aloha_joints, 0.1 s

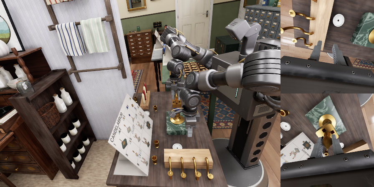R joints 129 12 -104 114 -69 33 142, 427 -72 233, 0 0 -100, -78 63 0, 25. L joints 134 21 -126 117 -56 28 -17, 465 178 186, 0 0 -100, -32 -95 0, 31. Torso joints 581. Base. Camera 728 692 780, -9 -85 -51, -97 19 -15
[2.335, 0.369, -2.204, 2.047, -0.974, 0.487, -0.297, 0.28, 2.259, 0.208, -1.815, 1.984, -1.199, 0.577, 2.486, 0.23, 0.581, 0.000, 0.000, 0.000]

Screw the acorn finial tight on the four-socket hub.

[2.335, 0.369, -2.204, 2.047, -0.974, 0.487, -0.297, 0.28, 2.252, 0.209, -1.804, 1.981, -1.212, 0.576, 2.593, 0.12, 0.582, 0.000, 0.000, 0.000]
